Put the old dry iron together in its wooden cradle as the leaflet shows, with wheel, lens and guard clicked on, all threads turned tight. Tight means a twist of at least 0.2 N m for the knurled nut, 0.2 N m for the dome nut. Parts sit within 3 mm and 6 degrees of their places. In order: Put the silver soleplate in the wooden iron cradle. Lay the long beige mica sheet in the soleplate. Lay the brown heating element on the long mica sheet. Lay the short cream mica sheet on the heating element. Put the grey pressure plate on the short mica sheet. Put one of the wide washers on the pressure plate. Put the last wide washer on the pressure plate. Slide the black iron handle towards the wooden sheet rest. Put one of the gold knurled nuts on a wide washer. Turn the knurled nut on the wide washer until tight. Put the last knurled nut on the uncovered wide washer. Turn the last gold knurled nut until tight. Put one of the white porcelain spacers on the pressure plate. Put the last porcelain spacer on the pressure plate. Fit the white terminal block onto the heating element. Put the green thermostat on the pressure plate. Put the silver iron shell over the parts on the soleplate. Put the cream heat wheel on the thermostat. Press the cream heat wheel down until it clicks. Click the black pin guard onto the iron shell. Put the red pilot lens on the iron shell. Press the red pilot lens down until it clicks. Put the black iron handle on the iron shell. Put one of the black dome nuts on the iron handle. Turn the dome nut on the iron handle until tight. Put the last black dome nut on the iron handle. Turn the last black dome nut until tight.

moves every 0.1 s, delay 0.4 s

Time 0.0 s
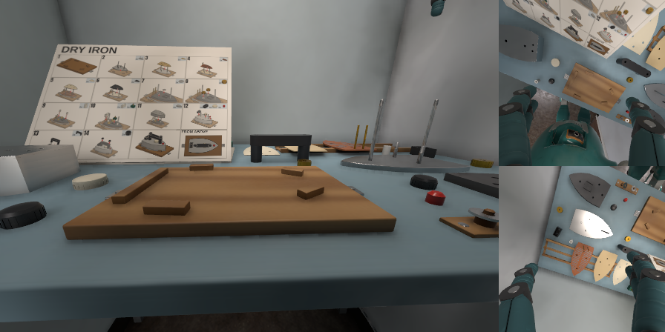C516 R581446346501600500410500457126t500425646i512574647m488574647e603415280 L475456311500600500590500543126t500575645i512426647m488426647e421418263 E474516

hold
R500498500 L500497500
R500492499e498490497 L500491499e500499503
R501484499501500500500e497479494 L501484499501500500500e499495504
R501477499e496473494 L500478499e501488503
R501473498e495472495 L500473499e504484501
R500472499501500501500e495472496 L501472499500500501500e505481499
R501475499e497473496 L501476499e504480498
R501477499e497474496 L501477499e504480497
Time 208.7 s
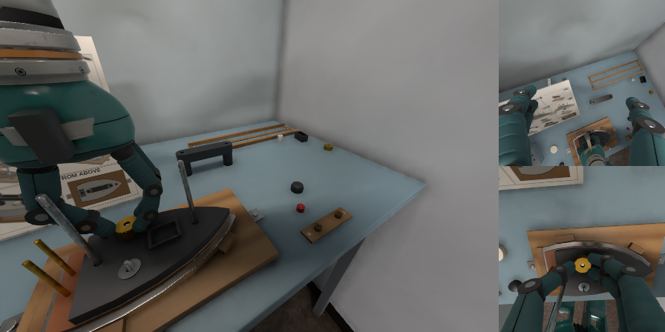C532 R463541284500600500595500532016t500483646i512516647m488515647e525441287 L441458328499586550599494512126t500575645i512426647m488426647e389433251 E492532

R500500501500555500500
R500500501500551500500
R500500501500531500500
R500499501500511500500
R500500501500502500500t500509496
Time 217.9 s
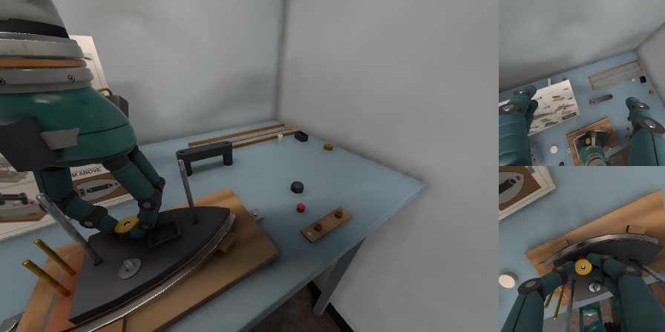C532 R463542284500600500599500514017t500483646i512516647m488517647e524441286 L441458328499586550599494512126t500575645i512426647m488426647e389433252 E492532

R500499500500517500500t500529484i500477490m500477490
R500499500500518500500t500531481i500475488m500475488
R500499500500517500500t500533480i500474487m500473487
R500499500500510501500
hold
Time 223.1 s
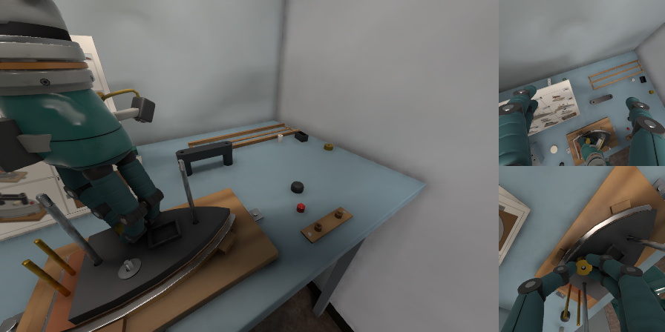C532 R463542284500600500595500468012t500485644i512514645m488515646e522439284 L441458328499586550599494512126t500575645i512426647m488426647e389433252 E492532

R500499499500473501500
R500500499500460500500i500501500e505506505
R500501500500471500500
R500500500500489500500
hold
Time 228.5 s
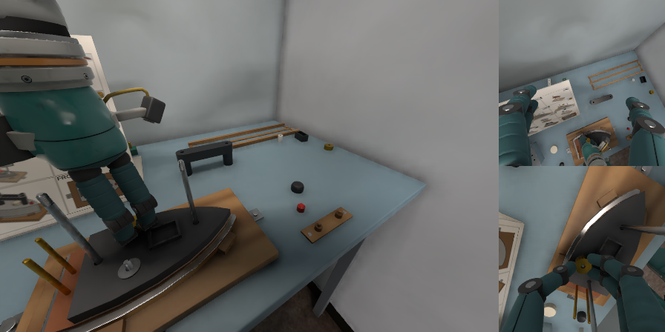C532 R463541284500600500586500448016t500483646i512517647m488515647e521436283 L441458328499586550599494512126t500575645i512426647m488426647e389433252 E492532

R501501500500461500500t500498500i500501500m500503500
R500503500500475500500t500498501i500501501
R501506499500491500500
Rm500501501
hold
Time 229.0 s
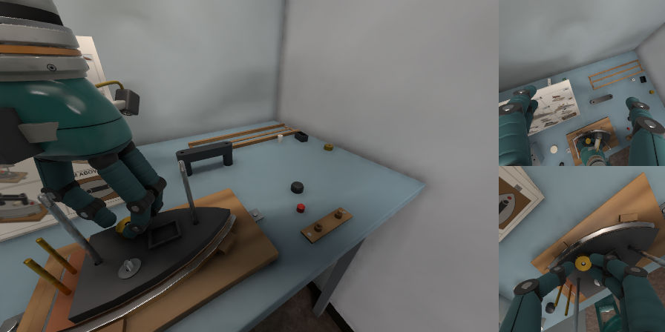C532 R463540284499600500600501507022t500480645i512519646m488519646e525440286 L441458328499586550599494512126t500575645i512426647m488426647e389433251 E492532

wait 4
R500501501
R500502501
hold
hold
hold
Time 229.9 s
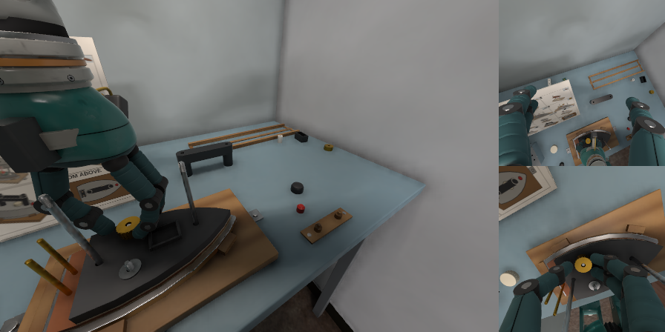C532 R463542284499600500599501515025t500478646i512520647m488521647e525441286 L441459328499586550599494512126t500575645i512426647m488426647e389433251 E492532

Rt500505500i500494500m500494500
hold
Rt500505500i500494500m500494500
Rt500501500i500498500m500498500
Rt500514494i500489495m500489495
Rt500526486i500479490m500479490
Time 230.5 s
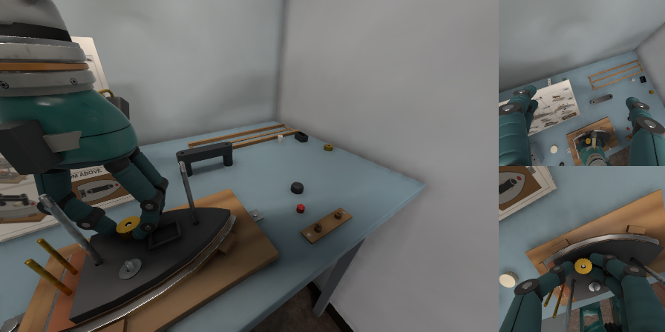C532 R463542284500600500599500515019t500481646i512518647m488517647e525442286 L441459328499586550599494512126t500575645i512426647m488426647e389433251 E492532

R500500500500504499500t500535478i500471485m500472485
R500499501500508499500t500531482i500474488m500475488
R500499501500513500500t500531482i500473487
R500499502500516501500t500532481i500472486m500476488
R500499502500518500500
R500499501500518500500
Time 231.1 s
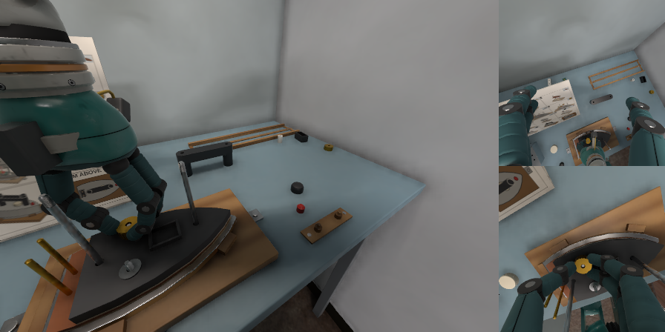C532 R463542284501600500600499509013t500484644i512516646m488513646e524442286 L441459328499586550599494512126t500575645i512426647m488426647e389433251 E492532

R500499501500518500500
R500499500500517500500
R500499500500511500500i500476488m500474487
hold
hold
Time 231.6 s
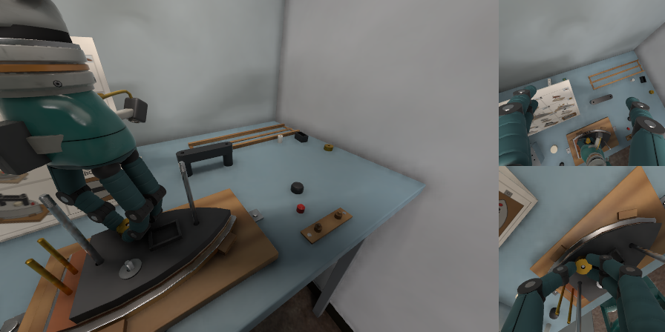C532 R463542284500600500597500478012t500485644i512513646m488514646e523440285 L441458328499586550599494512126t500575645i512426647m488426647e389433251 E492532

hold
hold
R500498499
R500498498
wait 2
R500498499500507500500
R500498499500513500500
R499498499501510500500
hold
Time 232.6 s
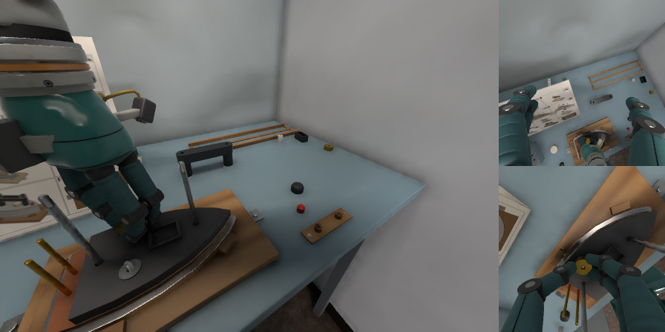C532 R463542284500600500595500469011t500485644i512513646m488514646e523439284 L441459328499586550599494512126t500575645i512426647m488426647e389433251 E492532

hold
R500498498500508501500
R500498499500514500500
R499498499500510500500
R499498499500504500500
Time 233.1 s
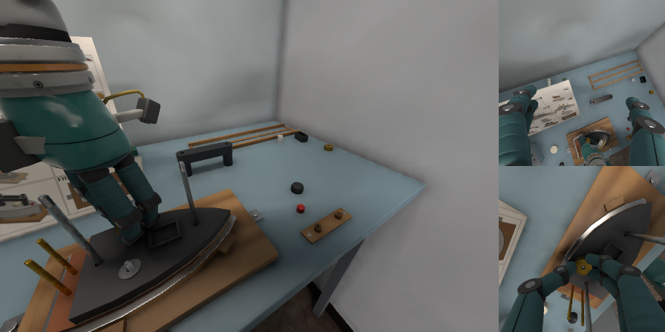C532 R463542284501600501591500458011t500485644i512513646m488514646e522438283 L441458328499586550599494512126t500575645i512426647m488426647e389433251 E492532

hold
hold
R499497498499502501500t500517492i500488495m500486494
R499496498499501501500t500499500i500499500m500499500
R499495498500498501500t500499500i500501500m500501500
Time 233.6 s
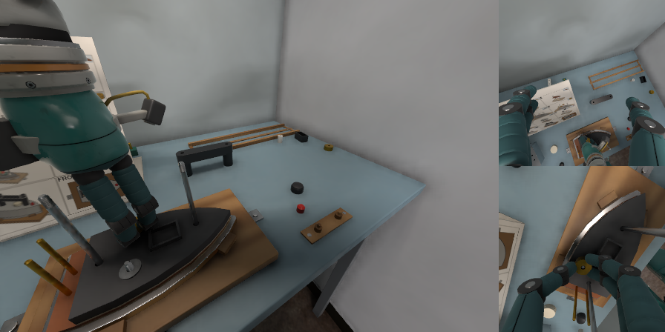C532 R463542284501600500585500447011t500485644i512512646m488514646e521438283 L441459328499586550599494512126t500575645i512426647m488426647e389433251 E492532

R499495497500491500500t500498500i500503500m500502500e500496499
R498496498500477500500t500498499i500503499m500503499
R499498499500465500500m500503500
R500499500500459500500t500498500
R500501500500460500500t500501500
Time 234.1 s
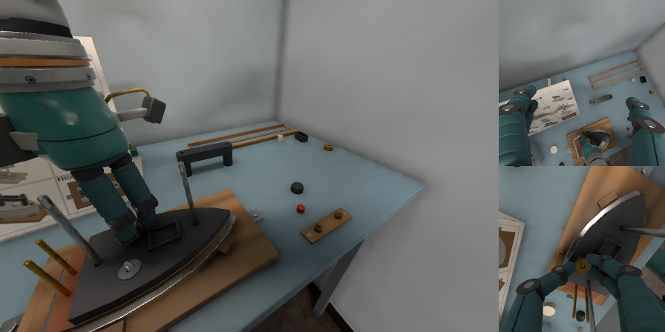C532 R463541284500600500588500452016t500482645i512516647m488516647e522437283 L441458328499586550599494512126t500575645i512426647m488426647e389433251 E492532

R500502500500475500500t500501500
R500504500
hold
Ri500499500
Ri500498500
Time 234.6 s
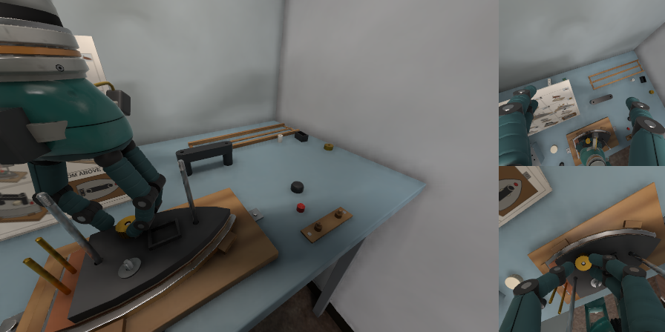C532 R463540284500600499599500513020t500481644i512518646m488519646e525441287 L441458328499586550599494512126t500575645i512426647m488426647e389433252 E492532

hold
Rt500501501i500501500m500496500
Rt500502501m500495500
R500501500500499501500t500502501
R500501500t500503501m500495500
Rt500501501i500501501m500501500
Rt500512495i500491497m500490496
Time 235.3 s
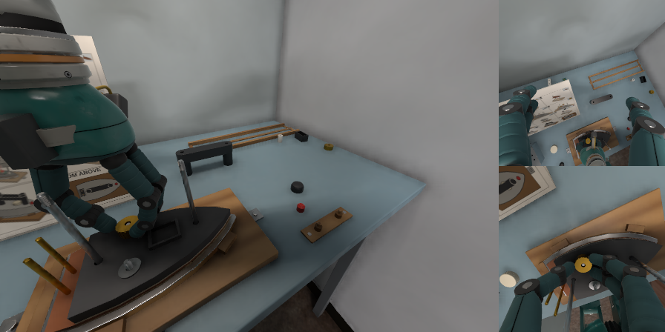C532 R463541284500600499599500514019t500482645i512519646m488516647e525442287 L441458328499586550599494512126t500575645i512426647m488426647e389433252 E492532

R499501500500501500500t500524487i500480493m500480491
R500501500500504500500t500533479i500473488m500472486
R500500501500508500500t500529482i500476489m500475487
R500500501500512500500t500530482i500475489m500474487
R500499501500514500500t500531481i500474488m500473486
R500499501500515500500
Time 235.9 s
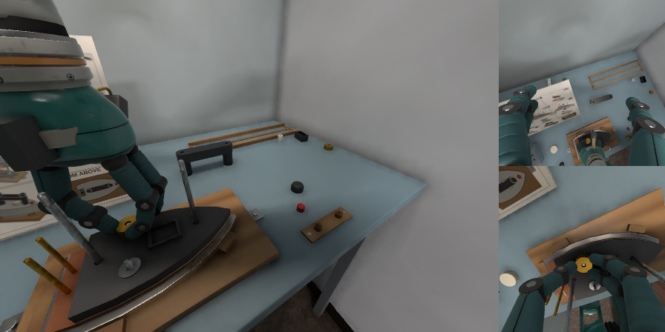C532 R463542284500600499599500513013t500486644i512518646m488514646e525442287 L441458328499586550599494512126t500575645i512426647m488426647e389433252 E492532

R501500502501516500500i500473488m500480490
R501499503501516500500e496493495
R501499503500515500500
R501500503500510500500i500472487m500483491
hold
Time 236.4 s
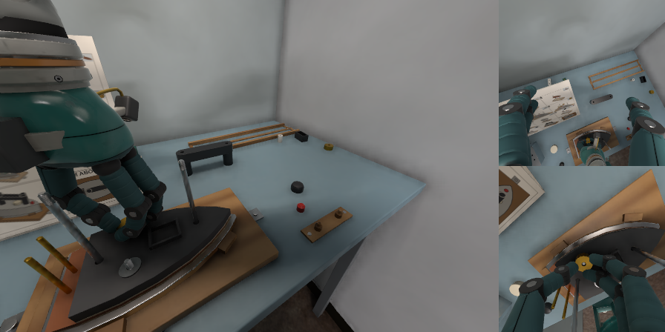C532 R463542283500600499600500490009t500487644i512518646m488507644e524440286 L441458328499586550599494512126t500575645i512426647m488426647e389433252 E492532

hold
hold
R500500500500500500500
hold
Rm500484492
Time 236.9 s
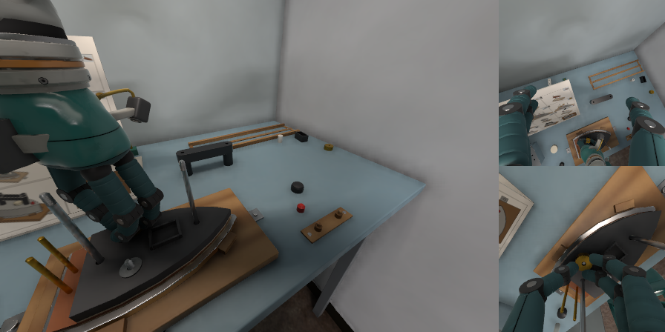C532 R463542283499600500597501474008t500487644i512518646m488507644e523439285 L441458328499586550599494512126t500575645i512426647m488426647e389433252 E492532

hold
Rt500519490i500482493m500490496
Rt500503498i500497499m500498499
Rt500499500i500501500m500501500
Rt500498500i500502500m500502500
R500500501t500497500i500503500m500503500
Rt500495500i500505500m500509500
Rt500493500i500506500m500514501
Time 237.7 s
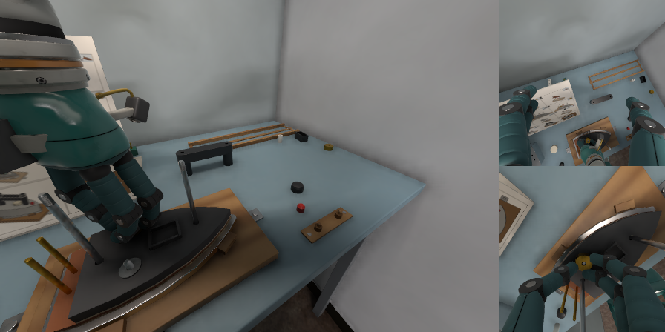C532 R462542283499600500597500474011t500485644i512519646m488508644e522439285 L441458328499586550599494512126t500575645i512426647m488426647e389433252 E492532

Rt500495501i500506500m500516502
Rt500497501i500506501m500510502
Rt500498501i500506501m500503501
Rm500499501
Ri500506501
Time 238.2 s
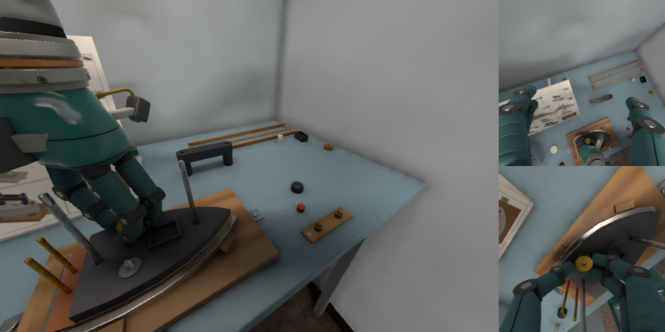C532 R462542283499600500597501474027t500478644i512524646m488520645e523439285 L441458328499586550599494512126t500575645i512426647m488426647e389433252 E492532

hold
Ri500507502m500499500
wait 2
R502500501t500502500i500499501m500498500
R502499502i500497501
R502498502500497500500i500496501
R500498501500491500500t500505499i500497500m500495499
R499498500500476500500t500500501i500498500m500499500
R500499500500465500500t500499500
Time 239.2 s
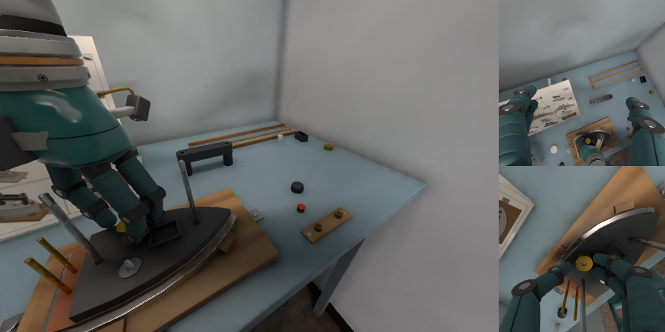C532 R463541284500600500597500474028t500478645i512523646m488522647e523439285 L441458328499586550599494512126t500575645i512426647m488426647e389433252 E492532

R500501500500474500500
R500503500t500499500m500501500
R499503499
hold
hold
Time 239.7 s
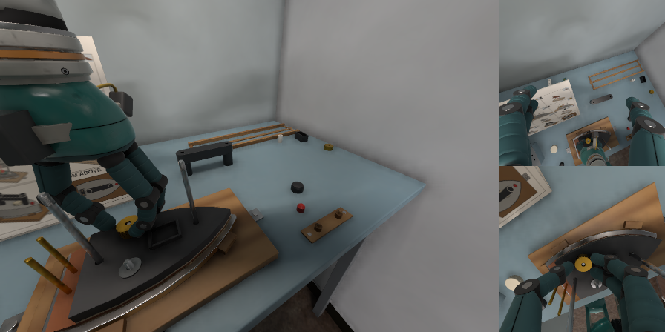C532 R463541284500600499599500513025t500478645i512521647m488520647e525441287 L441458328499586550599494512126t500575645i512426647m488426647e389433252 E492532

hold
hold
hold
R500501501
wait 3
Rt500505500i500495500m500495500
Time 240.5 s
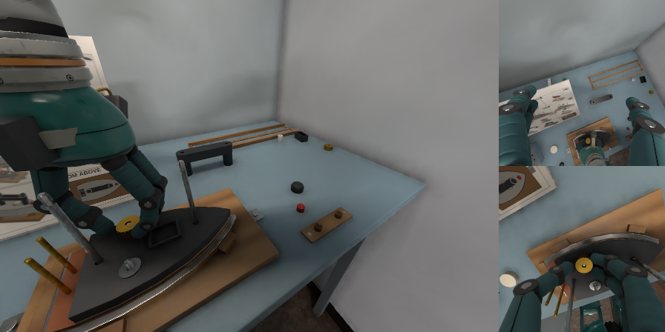C532 R463542284500600499599500514025t500478645i512521647m488520647e525442287 L441458328499586550599494512126t500575645i512426647m488426647e389433252 E492532

R501500500501499500500
Rt500505500i500495500m500495500
R500500500500500500500t500505500i500494500m500495500
Rt500500499i500499500m500495500
R500500500500501500500t500513495i500489496m500490496
R500500500500504500500t500526487i500479491m500481491
R499500500500508500500t500535479i500472486m500474486
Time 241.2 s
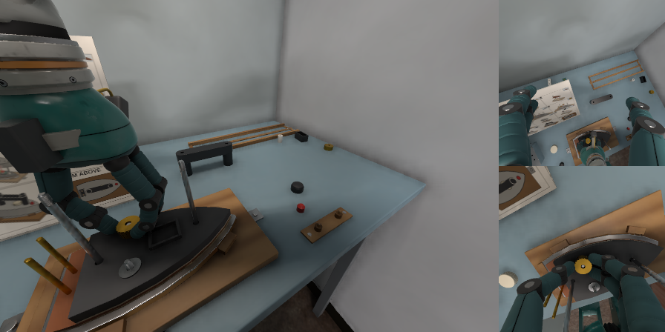C532 R463542284500600500599500515017t500482646i512517647m488516647e525442287 L441458328499586550599494512126t500575645i512426647m488426647e389433252 E492532

R499499500500512500500
R500499500500516500500i500472486m500473486
R500499501500518501500
R500499500500518500500
R500499500500518500500
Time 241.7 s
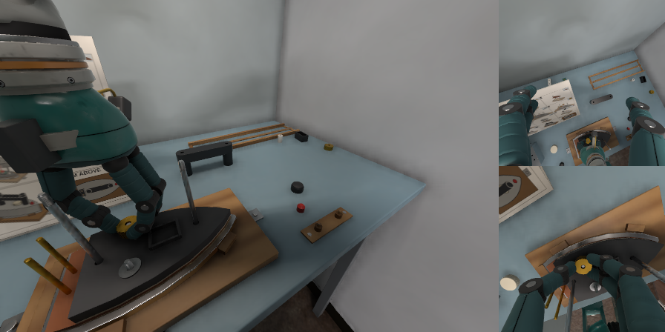C532 R463542284500600500600500507012t500485645i512515647m488514646e524442286 L441458328499586550599494512126t500575645i512426647m488426647e389433251 E492532

R500499500500518500500
R500499500500511500500
R500499500500504500500
hold
hold
